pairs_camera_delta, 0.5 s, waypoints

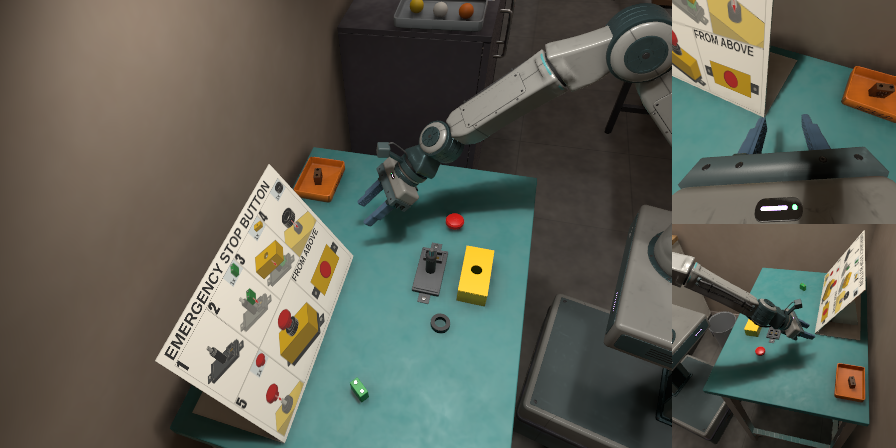R 69 -29 1057, -63 59 51, -19 -75 64, 50. Base. Camera 893, -11 -63 -77

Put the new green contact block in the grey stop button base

position x=-13 y=+154 z=-120 rotation rx=-0.9 ry=-6.1 rz=-12.1 | base forward=+0 left=+0 turn_left=+0.0
